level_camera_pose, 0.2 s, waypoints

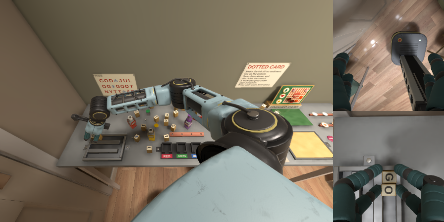R -348 540 305, -49 87 0, 0 0 100, 16, tips 19 -16 131, 19 16 131, -19 18 131, -19 -18 131. L -344 299 -101, 0 100 0, 70 0 71, 112, tips 19 66 131, 19 -66 131, -19 -66 131, -19 66 131. Base. Head -46 50. Camera 596, 0 77 64, 100 0 0
R413635326451587500500500600016t500500500i500500500m500500500r500500500 L414575225500600500570500571112t500500500i500500500m500500500r500500500 B500500500 E500500

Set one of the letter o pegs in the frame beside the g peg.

R412635326451587500500500600016m500489496r500511496
